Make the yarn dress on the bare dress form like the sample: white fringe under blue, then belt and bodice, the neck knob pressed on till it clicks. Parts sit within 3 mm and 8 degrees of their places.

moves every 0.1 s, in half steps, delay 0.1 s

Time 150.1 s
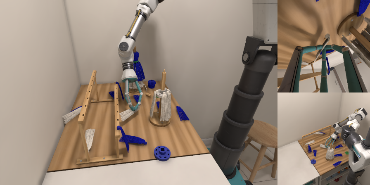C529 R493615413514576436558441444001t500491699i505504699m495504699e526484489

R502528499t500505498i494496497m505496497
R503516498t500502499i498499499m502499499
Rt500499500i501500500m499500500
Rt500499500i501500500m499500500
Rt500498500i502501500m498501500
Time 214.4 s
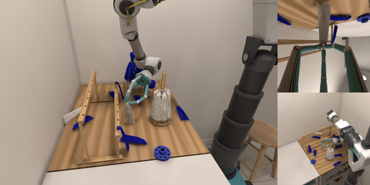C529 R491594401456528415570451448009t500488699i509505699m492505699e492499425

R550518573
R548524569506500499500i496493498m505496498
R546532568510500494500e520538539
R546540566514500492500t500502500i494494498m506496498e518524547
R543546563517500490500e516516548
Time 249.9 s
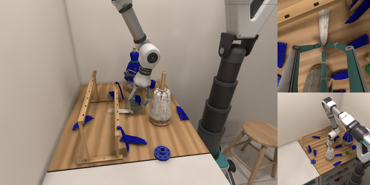C529 R495617421477597505566512574022t500483699i515509699m485509700e479462415

R490538503
R495530503
R497522502t500503500i498499500m502499500
R498514501t500503499i497498499m504498498
R498508501t500507498i492495498m510494497
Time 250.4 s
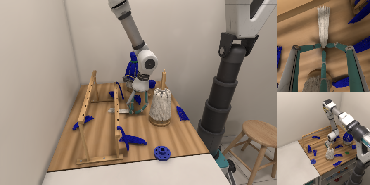C529 R493624421477597505566512574021t500483699i515509699m485508700e478469417

Rt500501500i500500501m500500501
Rt500503499i497498499m503498499
Rt500506498i492495497m506497498
Rt500507498m507496497
Rt500504499i495496498m504497498
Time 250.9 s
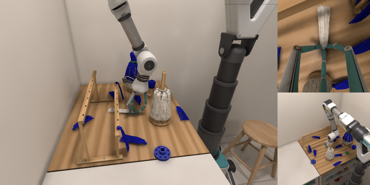C529 R493625421477597505566512574009t500488698i510506698m492505698e477470418

R503494501t500505499i494496498m505497498
R504488500
R509474500i493495497
R512456498t500506498
R512452498m506497498
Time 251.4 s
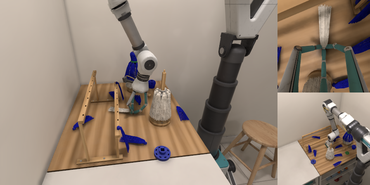C529 R493624421477597505566512574008t500489698i510506698m493504697e478469417

R511464499
Ri492494497m506496498
Rt500506498
Rm507496498
Rt500507498
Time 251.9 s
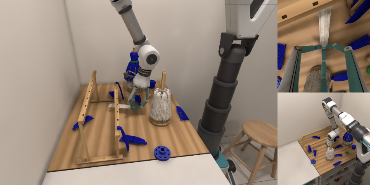C529 R495618421477597505566512574007t500489698i509506698m493504697e478463415

Rm507496497
R500488500498502497500i491493496
R495472498495508487500t500507497m508495496e506456503
R492454493490514478500t500508497e511428507
R494440490486518471500i490493496
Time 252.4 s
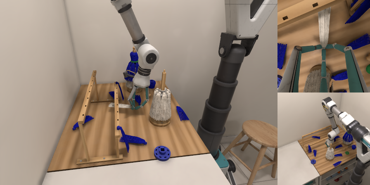C529 R495617421479598504567511573007t500489698i510506698m494504697e479461415

R501434490488520470500
R508436491490520471500
R515442489493520472500
R521446484493520472500
R525444479493520472500
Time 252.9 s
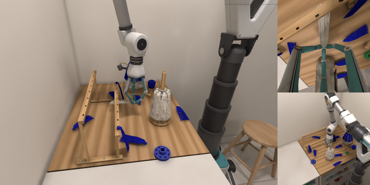C529 R496606417498600497578503563007t500490698i510506698m494504697e481444423

R531440473492522470500
R536426466492524465500
R538404453492528458500
R529382442490524455500
R510362432488514454500
